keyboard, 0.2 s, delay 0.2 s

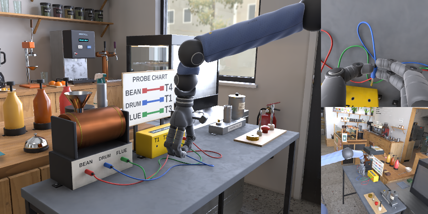R 76 358 982, -4 100 2, -58 0 -81, 4, tips 0 -14 157, 15 12 160, -15 14 160. Base. Camera 397, 0 19 98, 100 -1 0

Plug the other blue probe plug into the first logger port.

> a15 w12 x4
